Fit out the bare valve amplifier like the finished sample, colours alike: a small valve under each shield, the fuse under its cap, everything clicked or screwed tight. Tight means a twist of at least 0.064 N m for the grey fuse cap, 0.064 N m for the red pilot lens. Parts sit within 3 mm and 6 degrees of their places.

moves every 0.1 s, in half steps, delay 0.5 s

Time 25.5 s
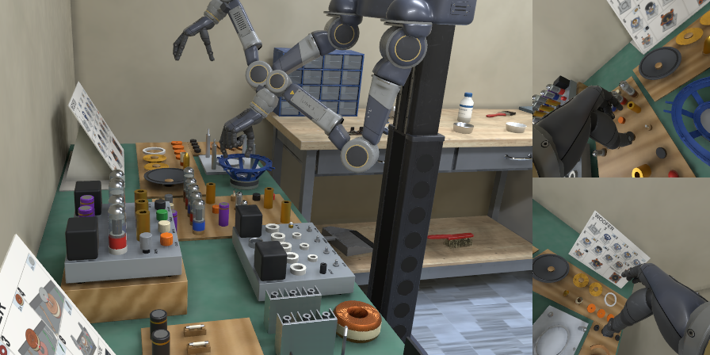C519 R440555716500600500403500475096t515488623i521606624m504606625r487607622l472604602e498566698 L482612625500600500597500525028t515484624i516425625m506456574r490460567l479461559e568600600

Lt500496500i500502500m500500501r500500499l501500500
Lt501481494i502516494m500500499r500500499l500500499
Lt499506502i498492503m500500499l500500501
Lt500505502i499493502m500499500r500500501
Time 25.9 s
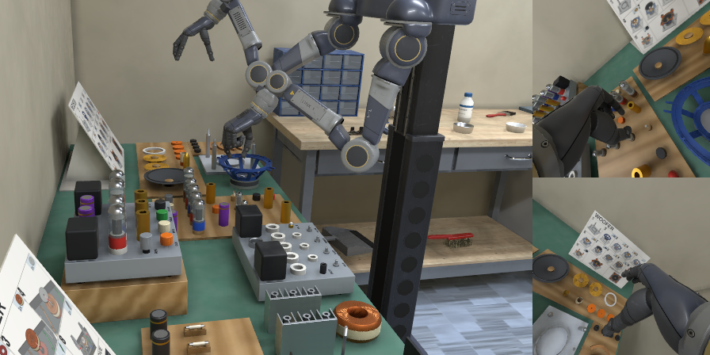C519 R440556716500600500403500475096t515488623i521606624m504606625r487607622l472604602e498566698 L482612625500600500597500525013t515473625i516435625m506457574r490460567l479461559e568600600

Lm500500501
Lt500503501
L501504499
L503520500
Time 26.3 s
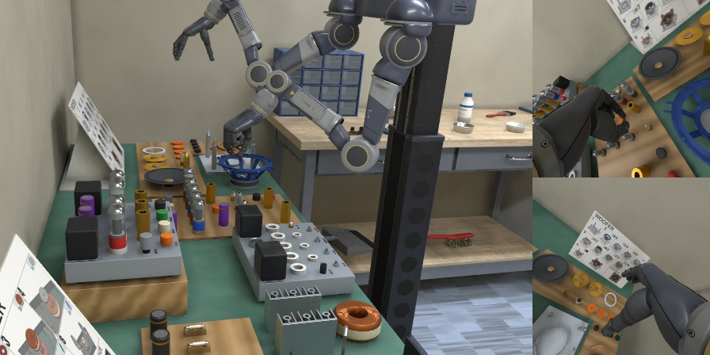C519 R440555716500600500403500475096t515488623i521606624m504606625r487607622l472604602e498566698 L482612625500600500597500525000t516461621i517447622m506457574r490460565l479461559e568600600

L501540501
L503558503
L503568503
L501570504
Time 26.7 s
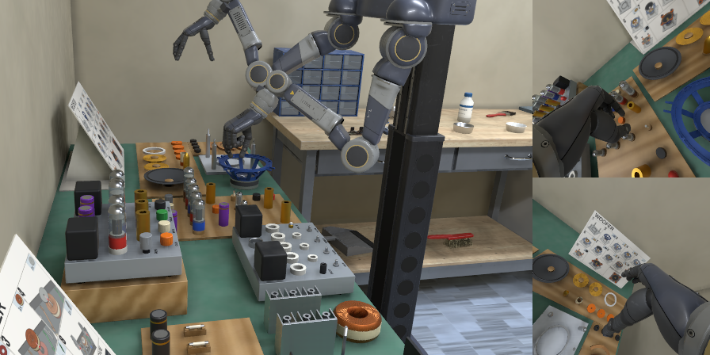C519 R440555716500600500403500475096t515488623i521606624m504606625r487607622l472604602e498566698 L482612625500600500597500525008t515470624i515437625m506456574r491460566l479461560e568600600

L503564503
L503548503
L503530503
L503512500
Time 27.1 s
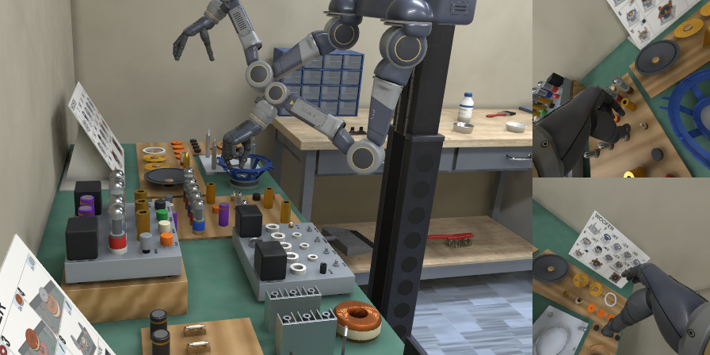C519 R440555716500600500403500475096t515488623i521606624m504606625r487607622l472604602e498566698 L482622625500600500597500525008t515470624i515437625m506456575r491460566l479461560e572601600

hold
hold
hold
hold
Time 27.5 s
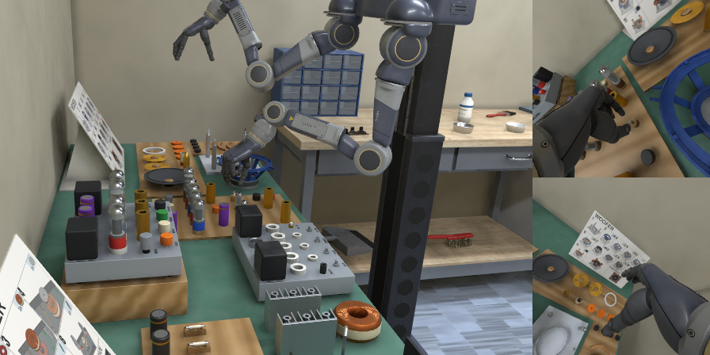C519 R440555716500600500403500475096t515488623i521606624m504606625r487607622l472604602e498566698 L482635626500600500597500525008t515470624i515437625m506456575r491460566l479461560e577602600

hold
L503510500
L501520501
L501524499
L501520499
L501512499
hold
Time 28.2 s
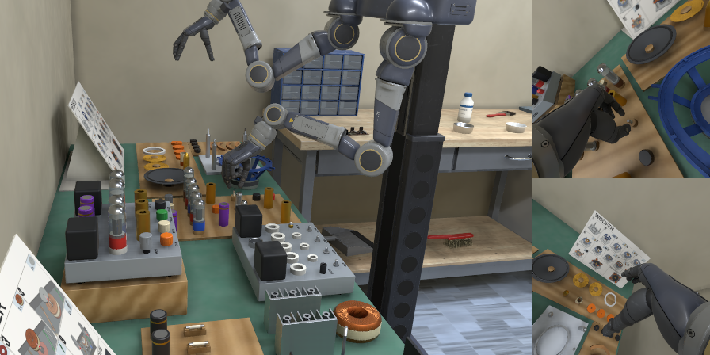C519 R440556716500600500403500475096t515488623i521606624m504606625r487607622l472604602e498566698 L482636626500600500597500525008t515470624i515437625m506456575r491460566l479461560e578602600

hold
Lt500495500i500503500
Li500504500
Lt500495500i500504500
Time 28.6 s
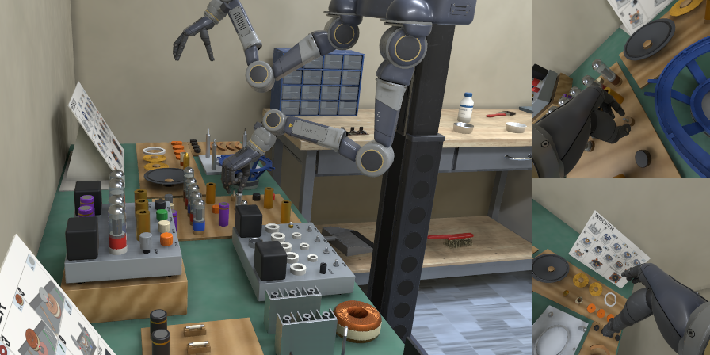C519 R440556716500600500403500475096t515488623i521606624m504606625r487607622l472604602e498566698 L482640626500600500597500525008t515470624i515437625m506456575r491460566l479461560e579602600

Lt500495500i501504500
Lt500495500i501504500
Lt500495500i501504500
Li500505500
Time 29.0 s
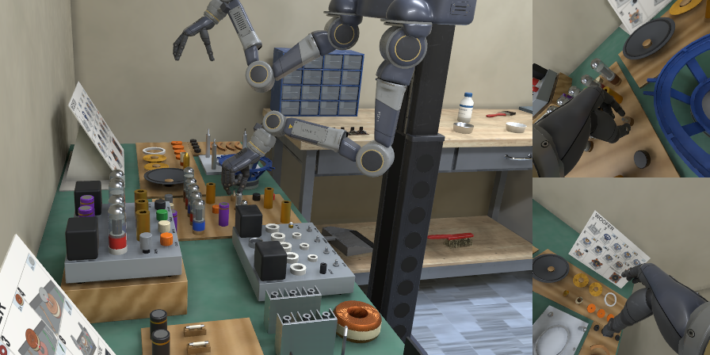C519 R440555716500600500403500475096t515488623i521606624m504606625r487607622l472604602e498566698 L482641626500600500597500525005t515468624i516438625m506456574r491460566l479461560e579602600

Lt500496499i500503499m500500499r500500499l500500499
Lt501493497i501507497m500500497r500500497l500500497
Li501506497l501500497
Lt500491497i501509497m500500497r500500497
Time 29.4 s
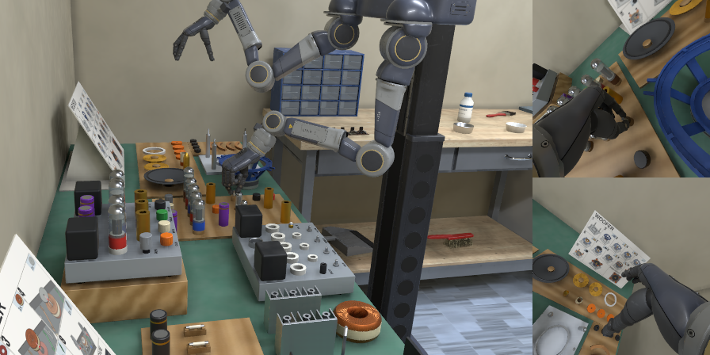C519 R440555716500600500403500475096t515488623i521606624m504606625r487607622l472604602e498566698 L482641626500600500597500525000t515462625i516443626m506456574r491460566l479461560e579602600

Lm500500497r499500497l501499498
Lm500500497l500500498
Lt501491498m500500497r500500497l500500498
Lm500500497l500500498
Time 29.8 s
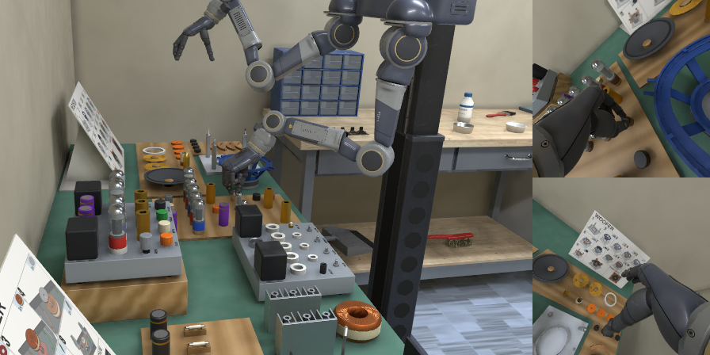C519 R440556716500600500403500475096t515488623i521606624m504606625r487607622l472604602e498566698 L482641626500600500597500525000t515461624i516444625m506456572r491460564l479461558e579602600

L503498500
L503484500m500500497r500499498l500499498
L503468497
L503456494
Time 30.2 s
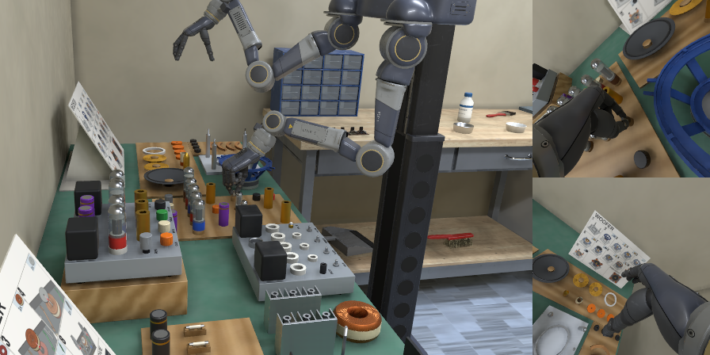C519 R440555716500600500403500475096t515488623i521606624m504606625r487607622l472604602e498566698 L482641626500600500597500525000t515461624i516444625m506456569r490460561l479461555e579602600

L506448486r499499499l500499499
L517442463
L530442438500498500500
L539456418500496500500
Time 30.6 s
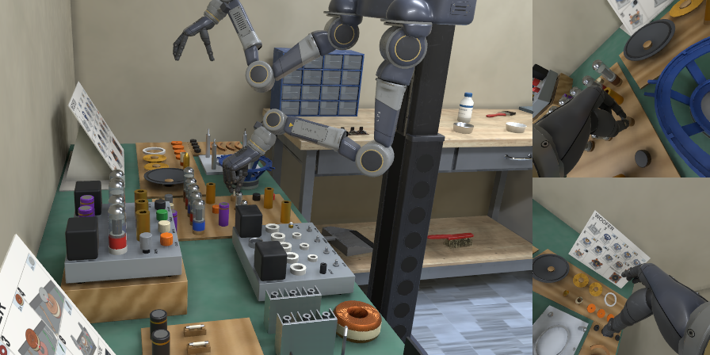C519 R440556716500600500403500475096t515488623i521606624m504606625r487607622l472604602e498566698 L482639626500600500597500525000t515461625i516444625m506456566r490459559l479460553e579602600

L543474407500496500500
L544488403500496500500
L544494403499496499500
L544496403499496499500
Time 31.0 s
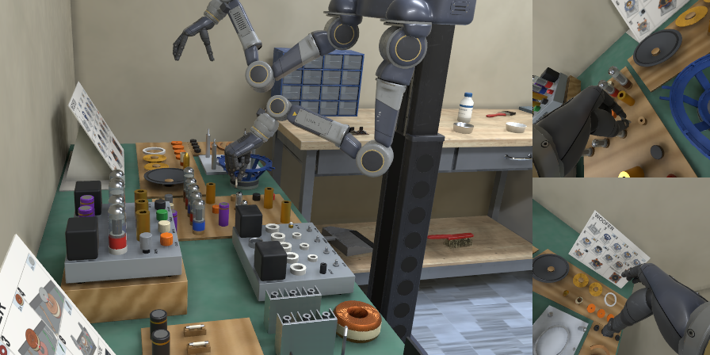C519 R440556716500600500403500475096t515488623i521606624m504606625r487607622l472604602e498566698 L484627621500600500597500525000t515461625i516444625m506456565r490458558l478459552e579602600

L544498403500496500500
L544498403500496500500
L544496403500496500500
L544496403500496500500
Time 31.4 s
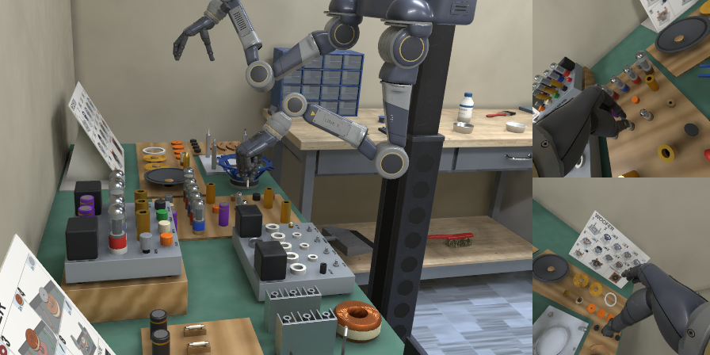C519 R440555716500600500403500475096t515488623i521606624m504606625r487607622l472604602e498566698 L494622600500600500596500528000t515461625i516444625m506456565r490458557l478459552e589603601

L544498403499496499500
L544498403497496500500
L543498404499496501500
L544498403500496500500
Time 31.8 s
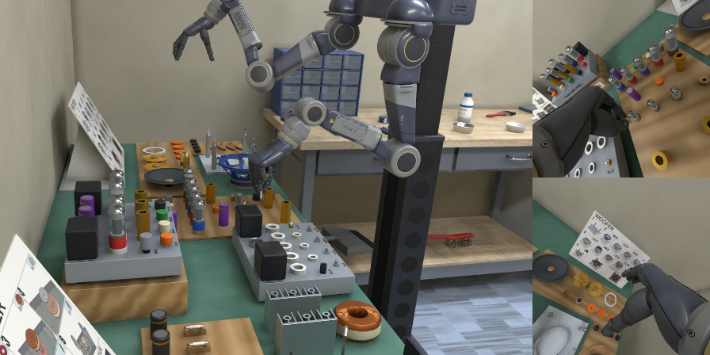C519 R440555716500600500403500475096t515488623i521606624m504606625r487607622l472604602e498566698 L503621579500600500595500531000t515461625i516444625m506456565r490458557l478459552e596602604

L544496403499496499500
L546496404499496499500
L546496404500496500500
L543498404500496500500
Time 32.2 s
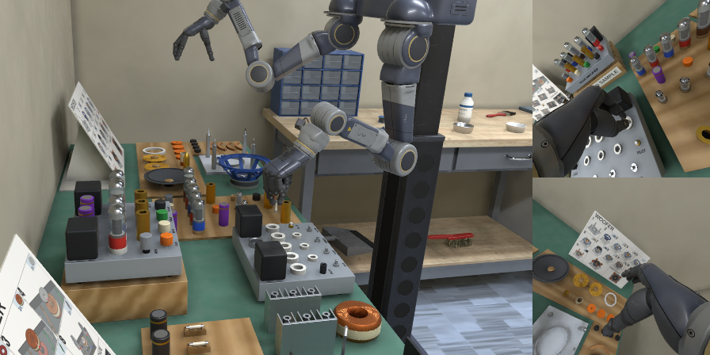C519 R440555715500600500403500475096t515488623i521606624m504606625r487607622l472604602e498566698 L513621557500600500594500534000t515461625i516444625m506456565r490458557l478459552e594602606

L543498407500496500500
L541498414500496500500
L535500425
L530504438499498499500
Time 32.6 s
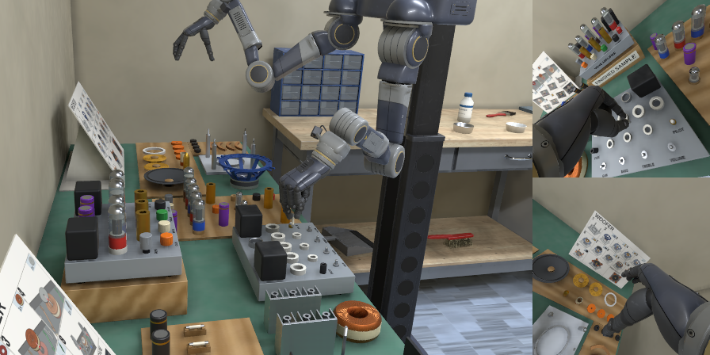C519 R440555715500600500403500475096t515488623i521606624m504606625r487607622l472604602e498566698 L522620536500600500593500537000t515461625i516444625m506456565r490458557l478459552e585603602

L527506446499496499500
L522512456
L516516467499498501500
L509510483
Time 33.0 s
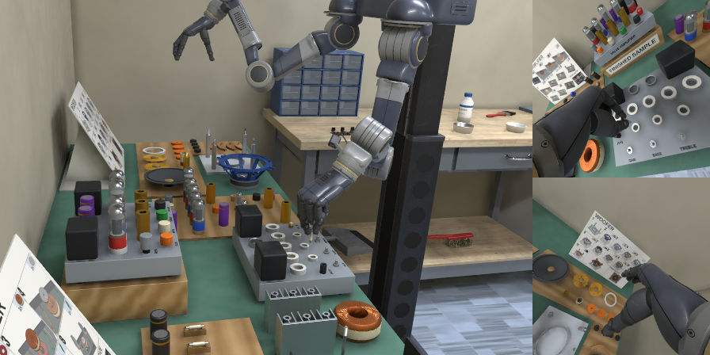C519 R440555715500600500403500475096t515488623i521606624m504606625r487607622l472604602e498566698 L531620516500600501592500539000t515461625i516444625m506456565r490458557l478459552e576601591

hold
hold
hold
hold
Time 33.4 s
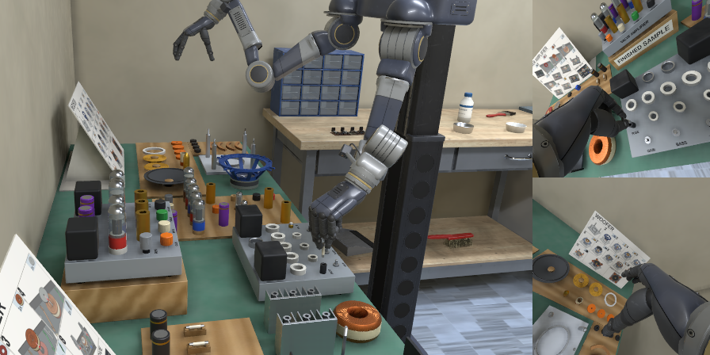C519 R440555715500600500403500475096t515488623i521606624m504606625r487607622l472604602e498566698 L536623504500600501591499541000t515461625i516444625m506456565r490458557l478459552e572598582

hold
hold
L500498503
hold
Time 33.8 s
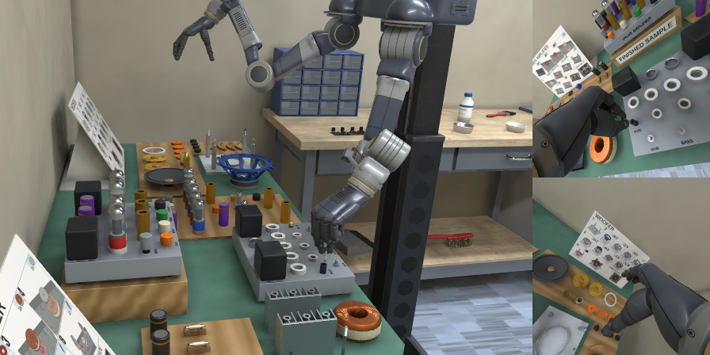C519 R440555715500600500403500475096t515488623i521606624m504606625r487607622l472604602e498566698 L536623503500600500591500541000t515461625i516444625m506456565r490458557l478459552e572598581

hold
hold
hold
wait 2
L503502503497500503500
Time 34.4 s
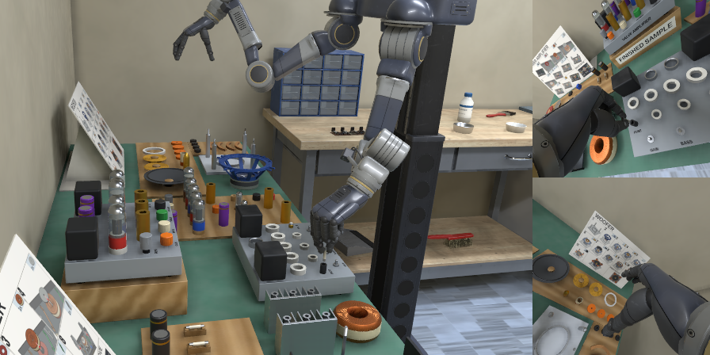C519 R440555715500600500403500475096t515488623i521606624m504606625r487607622l472604602e498566698 L536623503500600500591500541000t515461625i516444625m506456565r490458557l478459552e572598581

L504506504497500506500
L504508504
L504510502t502491497i501508498r500499500
L501516501
L501518501
L501518501
L501518501t501494498i501507498
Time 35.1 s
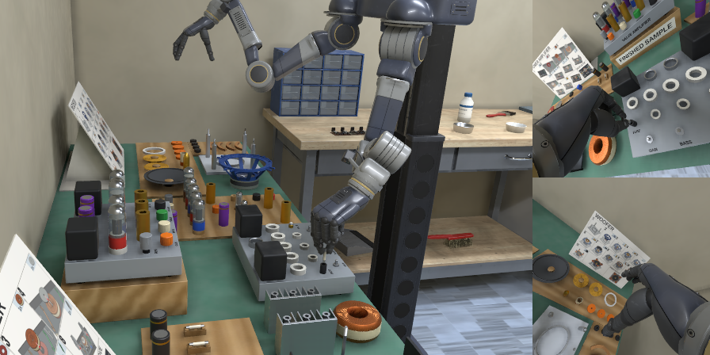C519 R440555715500600500403500475096t515488623i521606624m504606625r487607622l472604602e498566698 L536624503498600499591503541000t515461625i516444625m506456565r490458557l478459552e573599583

L501510501500502500500t500498499i500502499
L503502500499504501500t500501500i500499500
L503498500499500501500t500502500i500498500
L501496501t500503500i499497500
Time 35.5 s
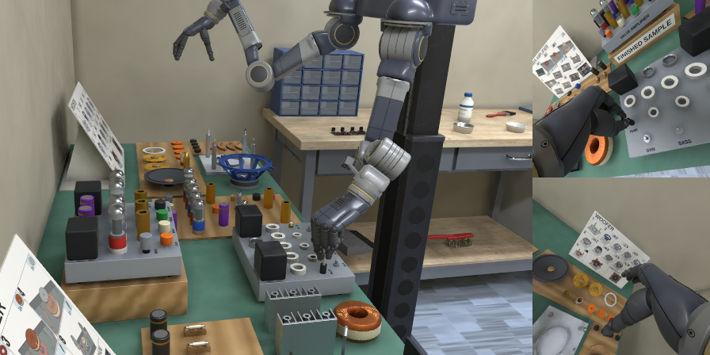C519 R440555715500600500403500475096t515488623i521606624m504606625r487607622l472604602e498566698 L536628503498600499591503541000t515460625i516443626m506456565r490457557l478459552e574599584

L501480501500498500500t500504500i499496500
L501462501t500506500i499495500m500501504r500500502l500500502
L501458501m500500505r500502506l500500503
L501464501i500499500m500500503l500501504
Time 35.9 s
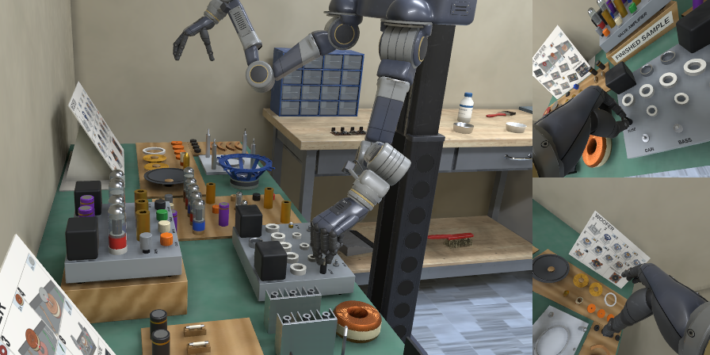C519 R440555715500600500403500475096t515488623i521606624m504606625r487607622l472604602e498566698 L537630503497600499592503540000t515462625i516442626m506456565r490457558l478459552e574599584

L501480501m500500502r500500503l501502505
Li500501499m500500502r500500502l501502503
Lr500500502l501501503
Lm500500502
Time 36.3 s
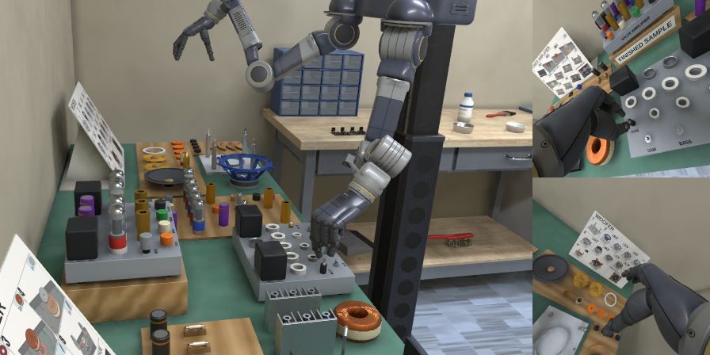C519 R440555715500600500403500475096t515488623i521606624m504606625r487607622l472604602e498566698 L536625503497600498591503541004t515467625i515438626m506457567r490458559l478459553e574599584

L503498500i500499500m500501503
Lt500505501i500493502m499501507
Lt499518502i501480503m499498522
Lt500532501i503468501m498477543r500500501
Lt500536497i507466497m498447545r500501501
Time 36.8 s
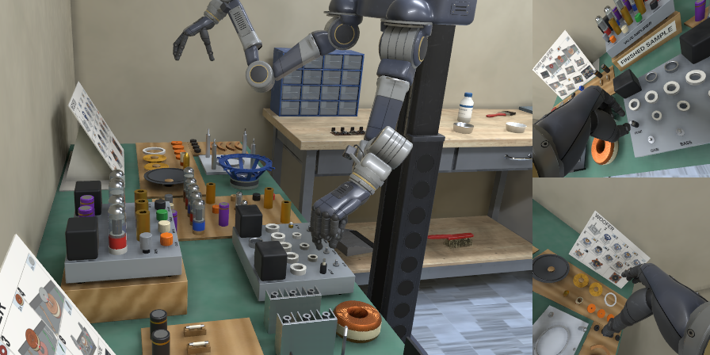C519 R440555715500600500403500475096t515488623i521606624m504606625r487607622l472604602e498566698 L536621504497600499591503541006t515468625i515438625m507457570r490459564l479461558e573599582

Lt501527496i506476496m501445529
Li505488497m502458508
Lm502481500
hold
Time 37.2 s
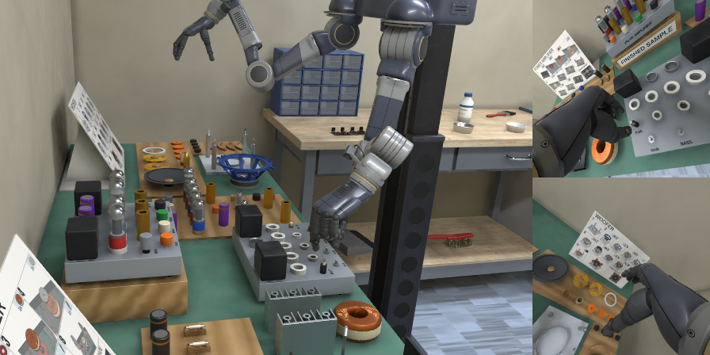C519 R440555715500600500403500475096t515488623i521606624m504606625r487607622l472604602e498566698 L537621503497600499591503541024t515479626i516424628m506457587r490459565l479461559e573598582

hold
L498490521500504500500t500491501i500504501m500504500
L492482545500510500500t500483501i500512501m500512500
L487486572500516500500i500512501m500512500
